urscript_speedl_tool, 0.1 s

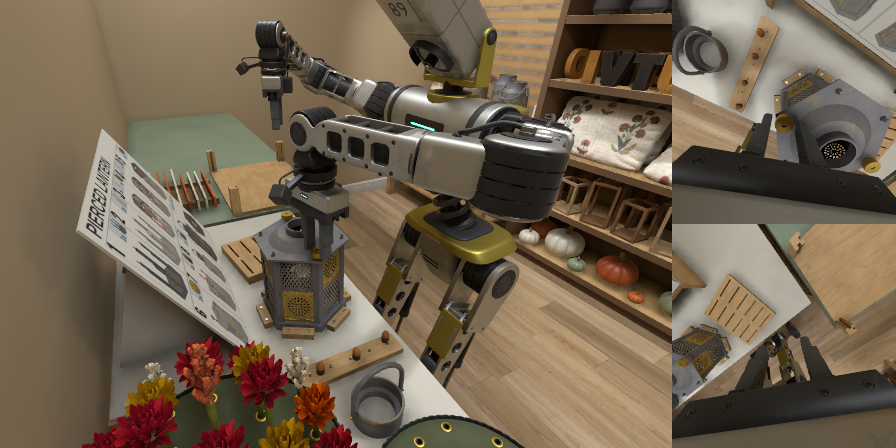R -157 232 987, 0 100 0, -1 0 100, 45. L -32 348 547, 0 100 0, -67 0 74, 33. Base. Camera 546, 0 48 88, 100 0 0

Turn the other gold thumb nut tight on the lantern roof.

speedl(in_tool([0.000, 0.000, 0.000, 0.00, 0.00, 0.00]), a=5) # right
rq_move(150) # right
speedl(in_tool([0.000, 0.000, 0.000, 0.00, -0.01, -1.98]), a=5) # left
rq_move(178) # left
set_base([0.000, 0.000, 0.00])
